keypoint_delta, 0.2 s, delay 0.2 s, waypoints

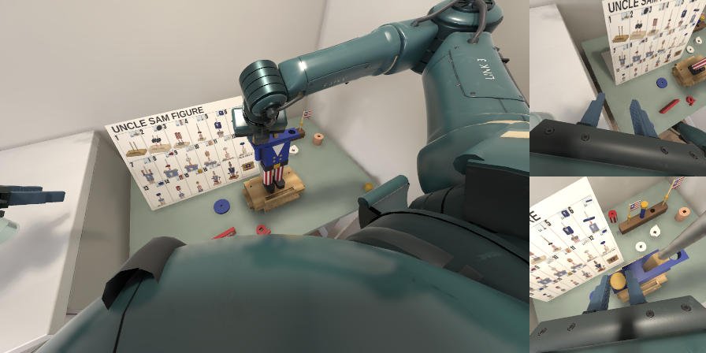R -20 306 379, -9 85 52, 99 0 16, 27. L -431 291 186, 11 82 56, 98 0 -20, 45. Base. Head -29 52. Camera 574, 0 78 62, 100 0 0

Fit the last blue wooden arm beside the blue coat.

R499496498491501496513499500 L501500500 B500500500
